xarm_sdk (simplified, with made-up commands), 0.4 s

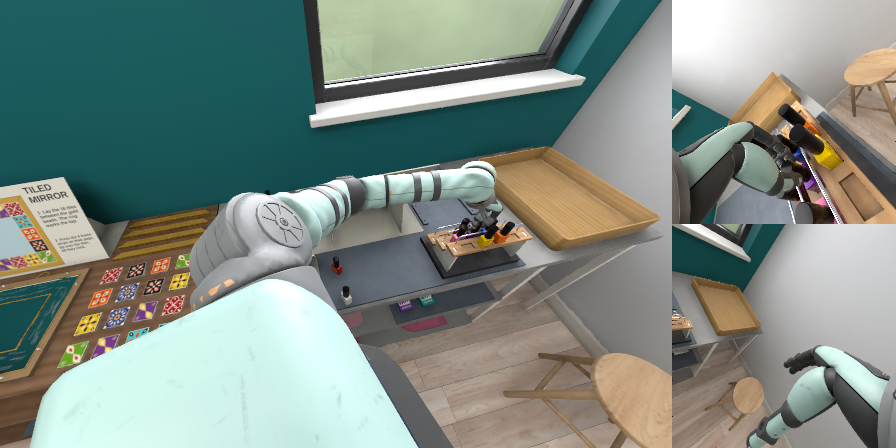R 495 -200 558, 0 0 -100, 100 0 0, 81, tips 13 -10 103, 18 89 104, 3 90 105. L 607 234 158, 0 1 -100, -98 20 1, 12, tips 13 -25 105, 19 -49 105, 5 -50 106. Base. Head 60 48. Camera 65 68 674, 29 58 -76, 86 -50 -6
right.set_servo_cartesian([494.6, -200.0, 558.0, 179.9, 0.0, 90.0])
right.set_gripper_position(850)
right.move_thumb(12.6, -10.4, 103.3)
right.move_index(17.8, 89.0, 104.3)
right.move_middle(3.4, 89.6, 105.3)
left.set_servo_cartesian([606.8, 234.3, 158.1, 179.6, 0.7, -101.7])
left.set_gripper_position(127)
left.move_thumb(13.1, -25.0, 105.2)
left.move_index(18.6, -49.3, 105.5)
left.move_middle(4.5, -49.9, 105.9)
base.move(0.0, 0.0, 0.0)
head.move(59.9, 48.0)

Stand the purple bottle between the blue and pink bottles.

right.set_servo_cartesian([494.4, -200.1, 558.1, 179.8, 0.1, 90.0])
left.set_servo_cartesian([606.7, 234.2, 157.9, 179.6, 0.7, -101.8])
left.set_gripper_position(140)
left.move_thumb(13.0, -23.5, 105.3)
left.move_index(18.5, -50.7, 105.6)
left.move_middle(4.4, -51.0, 106.0)
base.move(-0.1, 0.0, 0.0)
head.move(59.8, 47.9)
